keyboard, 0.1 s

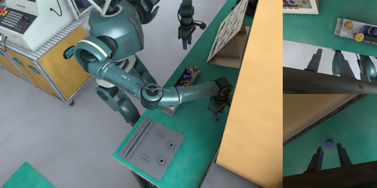R 218 913 576, 0 100 0, -78 0 -63, 35. L 127 794 980, 0 100 0, -59 0 -81, 40. Base. Camera 961, -13 76 63, 99 17 0

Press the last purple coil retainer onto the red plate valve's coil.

R> d1 f5
